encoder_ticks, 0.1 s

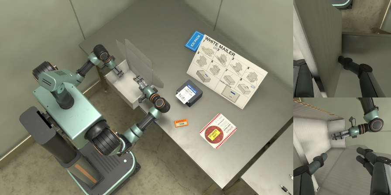R joints 6 -6 101 65 -93 -73, 459 14 952, 7 94 -33, 1 33 94, 73, tips 0 -46 145, 12 44 147, -12 44 147. L joints 1 9 113 20 -102 -84, 449 228 836, 20 -19 -96, 3 98 -19, 26, tips 0 -2 139, 12 -46 147, -12 -45 147. Torso joints 728. Base. Camera -25 -678 2672, 24 32 -92, 74 -68 -4
2116,1982,3202,2784,992,1214,73,0,-46,145,12,44,147,-12,44,147,2057,2146,3338,2274,892,1095,26,0,-2,139,12,-46,147,-12,-45,147,728,0,0,2048

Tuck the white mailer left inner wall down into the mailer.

2112,1988,3178,2806,1005,1197,84,0,-57,144,12,44,146,-12,44,146,2060,2078,3335,2187,880,1061,16,0,-5,138,12,-45,147,-12,-44,147,727,0,0,2048
